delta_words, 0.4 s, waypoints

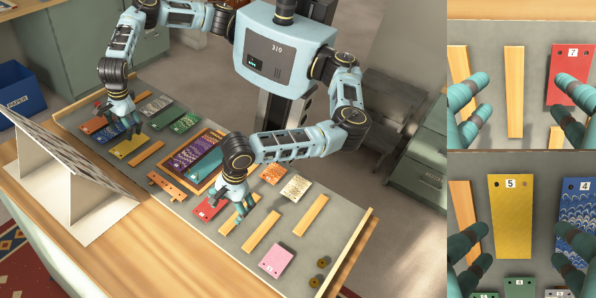R -270 778 839, 1 100 0, -78 1 62, 64, tips 19 -40 131, 19 40 131, -19 40 131, -19 -39 131. L 66 779 545, 0 100 0, -78 0 62, 63, tips 19 40 131, 19 -39 131, -19 -39 131, -19 39 131. Base. Camera 862, 5 71 70, 100 -6 0

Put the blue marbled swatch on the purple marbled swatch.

R left 77 down 24 away 36 tipaway 0t500500500i500500500m500500500r500500500 L right 0 open 1t500500500i500500500m500500500r500500500 B500500500
